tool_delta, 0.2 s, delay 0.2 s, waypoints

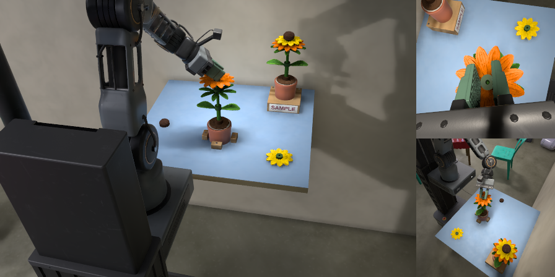R -8 607 1095, 70 71 10, 13 0 -99, 19. Base. Camera 1668, -4 62 78, 100 6 0

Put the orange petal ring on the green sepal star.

R483500517500500500499
